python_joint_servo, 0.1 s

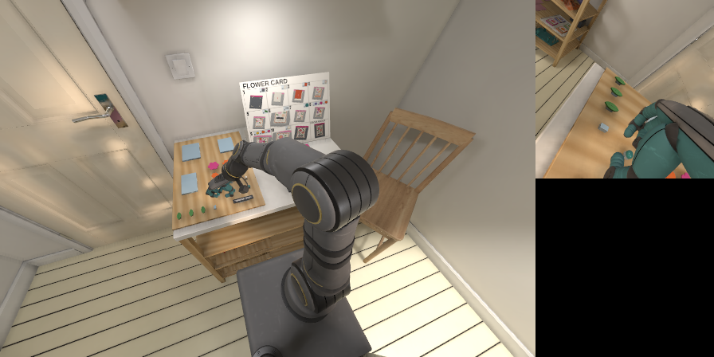R joints -7 6 7 119 45 45 -90, 404 179 49, -1 -1 -100, 29 96 -1, 13, tips 14 21 91, 14 58 91, 5 36 62. Torso joints 431. Base. Head -18 50. Camera 13 135 579, 61 -20 -77, -31 -95 0
arm.servo_j([-0.114, 0.111, 0.117, 2.070, 0.788, 0.791, -1.570])
arm.gripper.move(0.013)
arm.move_thumb(0.014, 0.021, 0.091)
arm.move_index(0.014, 0.058, 0.091)
arm.move_middle(0.005, 0.036, 0.062)
torso.move(0.431)
base.move(0.000, 0.000, 0.000)
head.move(-0.313, 0.873)

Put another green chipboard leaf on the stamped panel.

arm.servo_j([-0.170, 0.209, 0.178, 1.965, 0.773, 0.841, -1.643])
arm.move_index(0.014, 0.057, 0.092)
head.move(-0.311, 0.873)
